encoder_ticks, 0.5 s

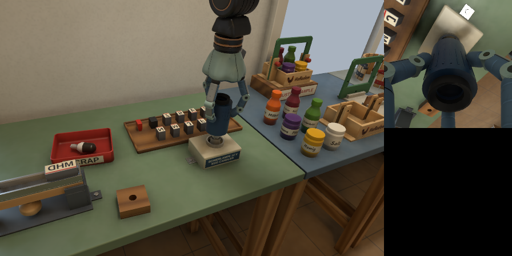R joints -33 35 93 -6 45 -167, 441 296 135, 0 0 -100, -91 -40 0, 48, tips 0 -30 146, 28 17 146, -29 17 146. Torso joints 282. Base. Camera -115 437 453, 83 -12 -55, -10 -99 6
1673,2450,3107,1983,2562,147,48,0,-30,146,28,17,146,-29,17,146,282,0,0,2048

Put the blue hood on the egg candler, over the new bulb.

1676,2488,3110,1979,2521,149,33,0,0,131,-10,-6,121,9,-4,122,282,0,0,2048
